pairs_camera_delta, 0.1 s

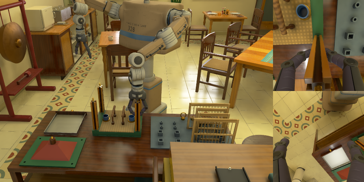R -373 -256 1617, 1 88 47, 78 29 -55, 126, tips 0 -74 146, 0 74 147. L 6 123 1269, 1 89 46, 100 2 -6, 17, tips 0 17 146, 0 -17 145. Base. Camera 854, -1 -88 -47

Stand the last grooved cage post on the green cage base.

R: position x=+0 y=+1 z=-1 rotation rx=+0.1 ry=+0.0 rz=+0.0 index index_x=+0 index_y=+0 index_z=+0 | L: position x=+4 y=+10 z=+8 rotation rx=+0.4 ry=+0.2 rz=-0.1 grip=-15 thumb thumb_x=+0 thumb_y=-10 thumb_z=-3 index index_x=+0 index_y=+13 index_z=-5 | base forward=+0 left=+0 turn_left=+0.0
